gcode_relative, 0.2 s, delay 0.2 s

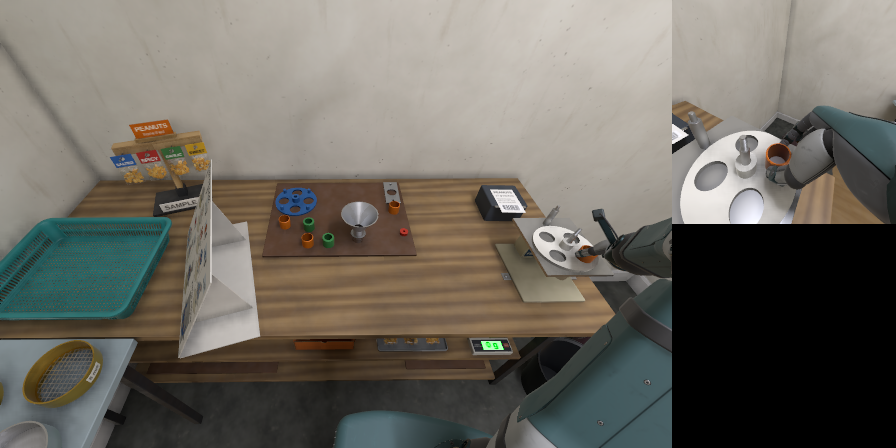R 574 -350 160, 51 16 -85, 30 -95 0, 19, tips 14 23 124, 15 69 125, 7 45 63. Base. Camera 19 187 729, 68 12 -72, 18 -98 0

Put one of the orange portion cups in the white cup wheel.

G91 G1 X0.0 Y0.0 Z0.0 A0.0 B0.0 C0.0 S18.9
M100 (thumb) -1.7 -8.1 1.0
M100 (index) -1.0 8.1 1.9
